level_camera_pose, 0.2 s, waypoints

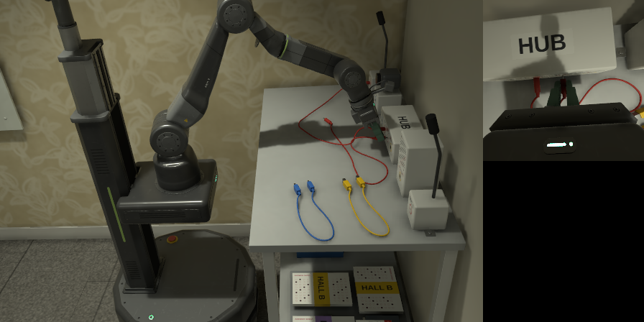R 347 794 1274, 43 90 -4, -9 0 -100, 10. Base. Camera 843, -5 55 83, 100 9 0
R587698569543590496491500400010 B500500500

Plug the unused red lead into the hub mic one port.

R588698568543590496491500400000
